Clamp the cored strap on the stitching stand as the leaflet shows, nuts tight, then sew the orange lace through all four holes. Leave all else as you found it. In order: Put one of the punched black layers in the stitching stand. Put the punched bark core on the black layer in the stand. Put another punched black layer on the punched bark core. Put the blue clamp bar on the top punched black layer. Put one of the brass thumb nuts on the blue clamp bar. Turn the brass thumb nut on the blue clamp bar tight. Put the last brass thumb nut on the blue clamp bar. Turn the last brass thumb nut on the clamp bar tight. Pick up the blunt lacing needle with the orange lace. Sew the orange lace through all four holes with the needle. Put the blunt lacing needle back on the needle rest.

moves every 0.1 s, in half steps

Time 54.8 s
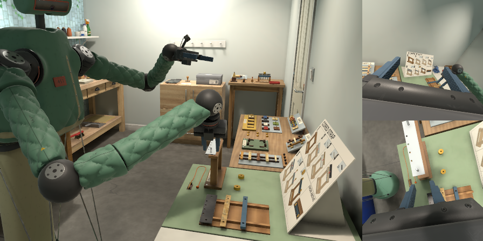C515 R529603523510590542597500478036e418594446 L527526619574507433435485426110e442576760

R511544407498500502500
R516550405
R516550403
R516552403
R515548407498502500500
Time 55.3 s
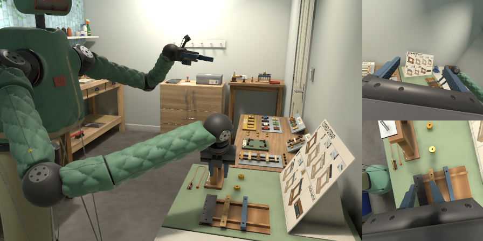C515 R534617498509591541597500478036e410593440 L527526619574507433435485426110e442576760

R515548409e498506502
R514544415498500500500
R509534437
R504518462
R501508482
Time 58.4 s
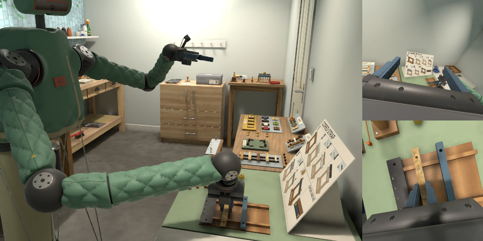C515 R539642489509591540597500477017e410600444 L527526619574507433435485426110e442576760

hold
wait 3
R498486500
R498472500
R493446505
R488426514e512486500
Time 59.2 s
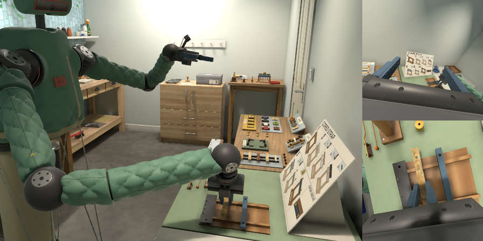C515 R539634489510591540597500477017e410598442 L527526618574507433435485426110e442576760

R478414525e510486500
R472410534
R467402541
R466406543
R468410547
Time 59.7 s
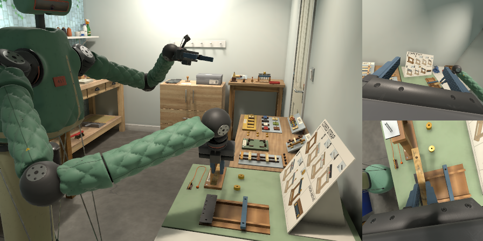C515 R531610500510591540597500477017e410592439 L527526619574507433435485426110e442576760

R473418554
R482438570
R494460586
R504482598e553514549
R509492605
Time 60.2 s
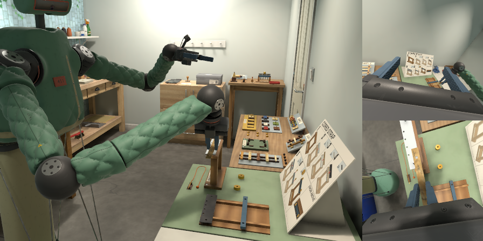C515 R529598522509591540597500477017e417590444 L527526619574507433435485426110e442576760

R511500607
R512498601
R509500603
R510500597e550514563
R509508581e541516558
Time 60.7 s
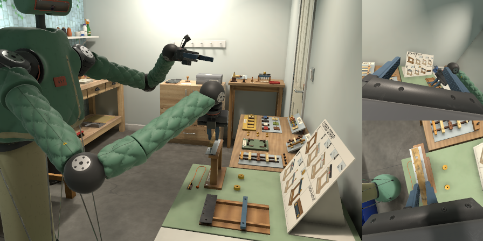C515 R533599547509591540597500477017e430593458 L527526619574507433435485426110e442576760

R507514558e529514545
R503514531
R498512512
R498506502
hold
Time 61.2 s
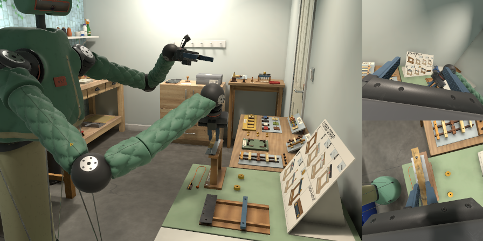C515 R534603556509591540597500477017e433596463 L527526618574507433435485426110e443576760

hold
hold
hold
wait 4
R496496497
hold
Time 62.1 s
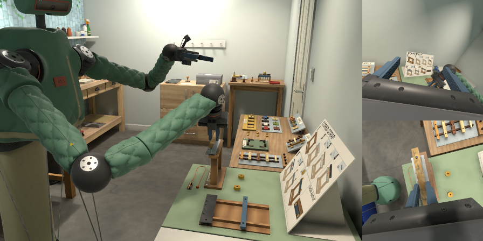C515 R534603556509591540597500477017e433596463 L527526619574507433435485426110e442576760

R496496497
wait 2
R498500500
R498504500
R498506500
R498508498
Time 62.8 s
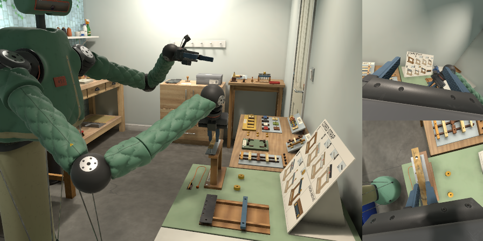C515 R534604556509591540597500477017e433596464 L527526619574507433435485426110e442576760

R496508497
R496508499
hold
R496502499498498500500
hold
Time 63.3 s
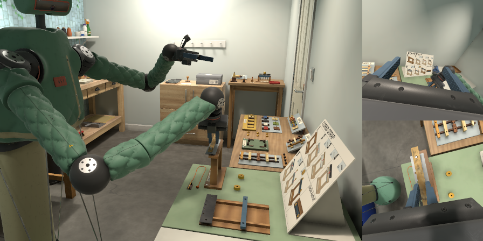C515 R534606556509591540597500477017e432597463 L527526619574507433435485426110e442576760

hold
hold
R496496497500498500500
R496498497498498500500
R496500497496500501500
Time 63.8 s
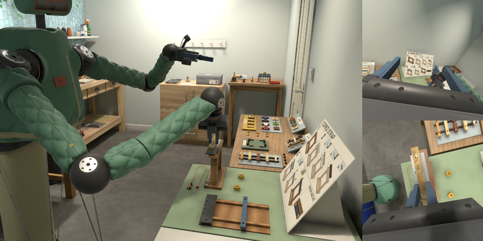C515 R534606556509592539598500478017e433597463 L527526619574507433435485426110e442576760

R496500499496500501500
R496502499496500501500
hold
hold
hold
R498500498
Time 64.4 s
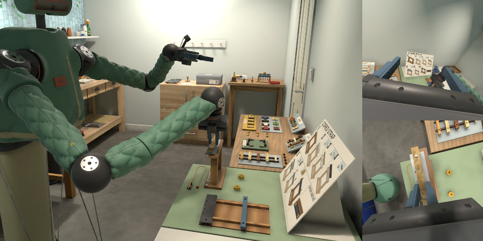C515 R534607556508593537597500478017e433596464 L527526619574507433435485426110e442576760

R498506498
R498508500
R498506500
hold
R498498498
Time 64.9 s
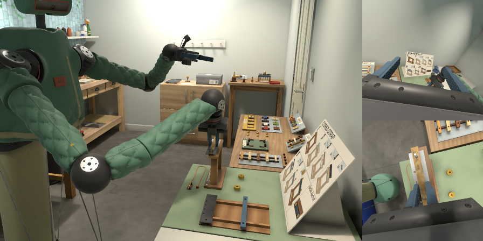C515 R534609556508593537598500478017e433597464 L527526619574507433435485426110e442576760

hold
hold
R496496499500500500515
hold
hold
R498498498
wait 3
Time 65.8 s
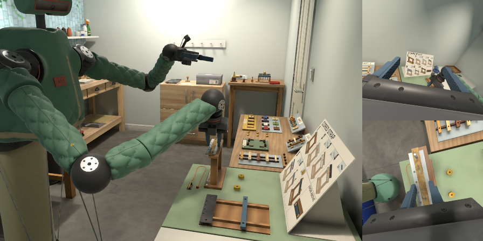C515 R534609556508593537598500478032e433597464 L527526619574507433435485426110e442576760

R498488500
R496476497
R495462493
R494454485
R488460462
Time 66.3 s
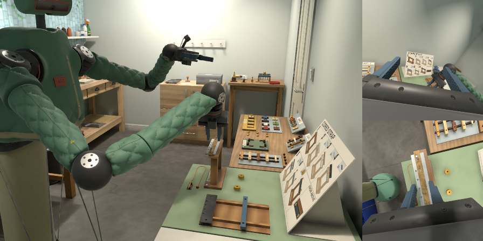C515 R533601554508593537598500478032e434593463 L527526619574507433435485426110e442576760

R481474434e479494470
R477484409502498498500
R474496398502496498525
R477510395
R480522399
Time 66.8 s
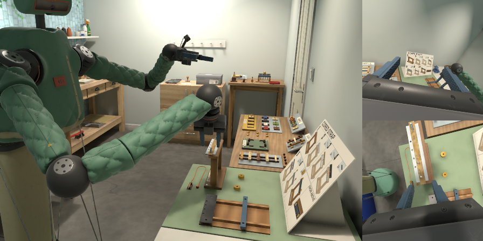C515 R528601529508592538598500480056e422592449 L527526618574507433435485426110e442576760

R485534406500498500500
R489544409e458514475
R488550411502498500500
R489552409
R490552403500498500500
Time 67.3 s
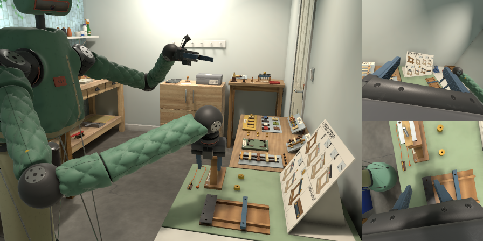C515 R526614504507592539598500481057e408594439 L527526619574507433435485426110e442576760

R489552405500498500500
R488550411500498500500
R489544419
R493532442
R496520461
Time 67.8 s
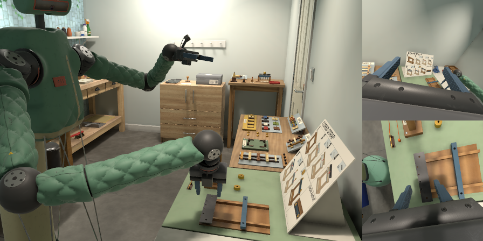C515 R524625485507592539598500483057e399594433 L527526618574507433435485426110e442576760

R497508481500498500500
hold
hold
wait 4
R498498502
hold
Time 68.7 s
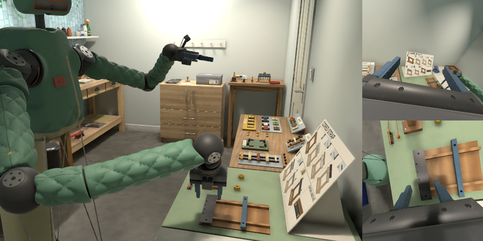C515 R524626483506592539599500483057e398594432 L527526618574507433435485426110e442576760

R498498502
hold
hold
R499508508500502500500
R501522518
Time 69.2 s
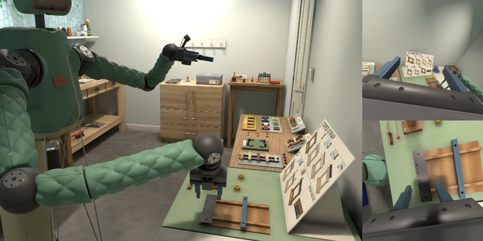C515 R524628484506592539598500483057e398594433 L527526618574507433435485426110e442576760

R503538531500504498500
R504546537500506498500
R503546529
R501536516
R497526506
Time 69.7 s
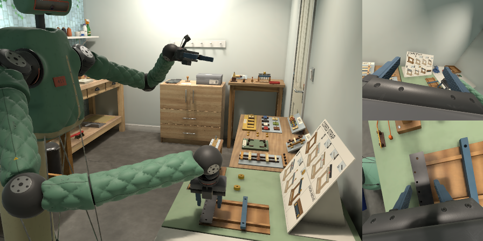C515 R525640491508592539598500480057e399599436 L527526618574507433435485426110e442576760

R498516502
hold
hold
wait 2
R496498497500500500460
R496498497500500500460
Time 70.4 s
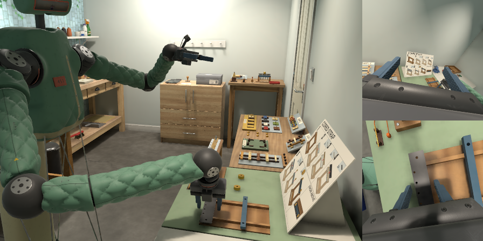C515 R525641491508592539598500480057e398600437 L527526619574507433435485426110e442576760

R498496500500500500460
R498496500500500500460
R498498500500500500490
R498498500500500500490
R498496500500500500490
hold
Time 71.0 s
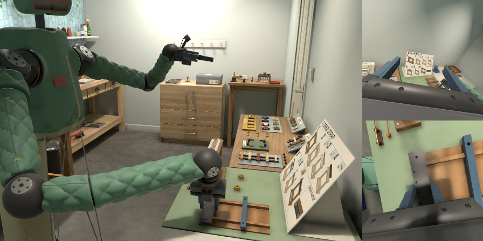C515 R525641491508592539598500480038e399600437 L527526618574507433435485426110e442576760

hold
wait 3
R498488500e511506510
R498472500
R497450506
R496428512
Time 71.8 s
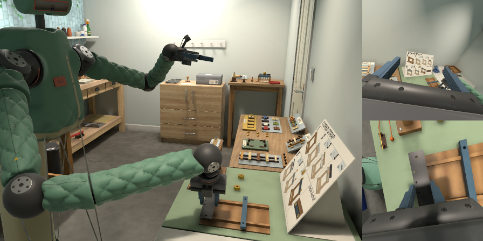C515 R525636492508592539598500480038e399599436 L527526618574507433435485426110e442576760

R494416521500502500500
R494404534
R495398540500502500500
R497398544
R496406548e543484519
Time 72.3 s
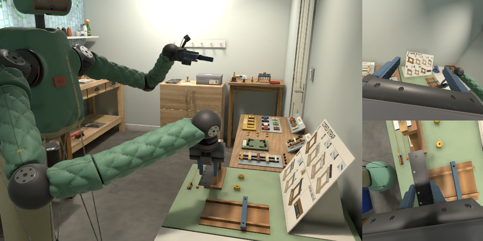C515 R524611500509592538598500479038e405592435 L527526619574507433435485426110e442576760

R499416555502502500500
R505442568
R511466581
R515488594
R517494602
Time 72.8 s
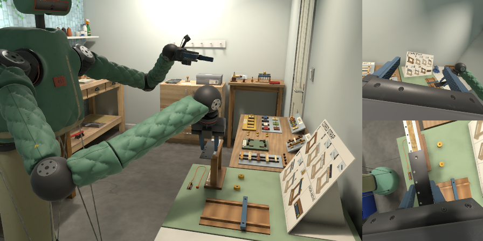C515 R527598520509592539597500478038e417590443 L527526619574507433435485426110e442576760

R517498602
R517498602
R517498602e560514569
R517502594e554514568
R512510575e541512556
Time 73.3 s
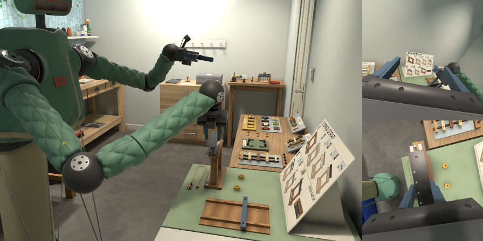C515 R532599548508592539597500478038e431593459 L527526619574507433435484426110e442576760

R508514550e528510541
R503514529
R500510512
R498504502
hold
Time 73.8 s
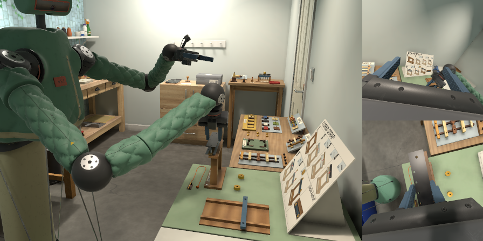C515 R534603556509592539597500478038e434595463 L527526618574507433435485426110e443576760

hold
hold
hold
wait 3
R497496495
hold
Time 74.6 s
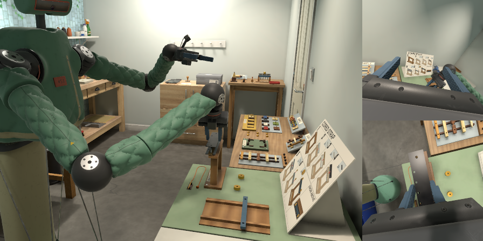C515 R534602556509592539597500478038e434595463 L527526619574507433435485426110e442576760

hold
hold
R498500500498500500500
R498502500
R498506500498498500500
R496508499
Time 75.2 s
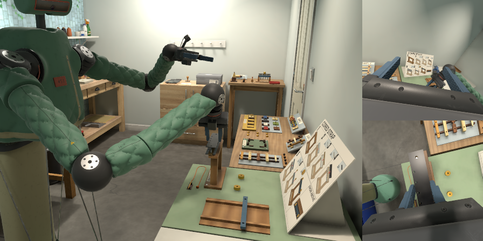C515 R534604556509592538598500478038e434595464 L527526619574507433435485426110e442576760

R496508499500500500500
R496508497
hold
hold
R498496500
hold
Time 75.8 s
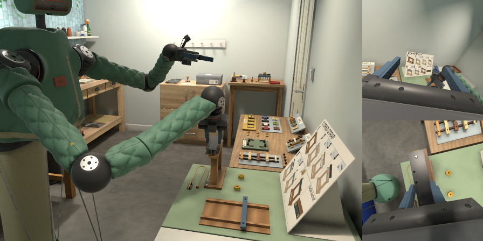C515 R534606556509592538598500478038e433595464 L527526619574507433435485426110e442576760

hold
hold
R498502498
R498510498
R496514499
R496512499
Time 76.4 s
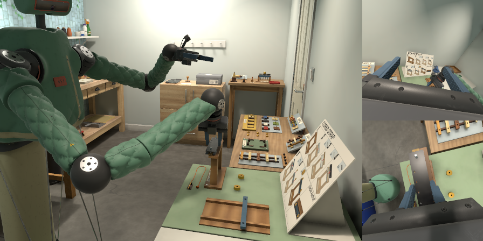C515 R534608556508592538598500478038e433596464 L527526619574507433435485426110e442576760

R498506498
R498500498
hold
hold
R496498499500500500515
hold
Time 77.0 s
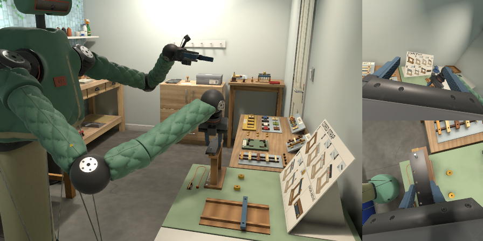C515 R534609556509592538598500478038e432597464 L527526619574507433435485426110e442576760

hold
R498496498
R498496498
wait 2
R496486499
R496474497
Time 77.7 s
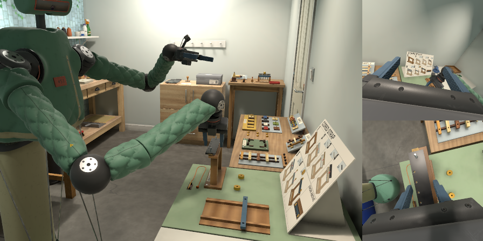C515 R534608556508592538598500478053e433597463 L527526619574507433435485426110e442576760

R496458489
R492450476
R485460447
R479478417e470496463
R478490399502500500500
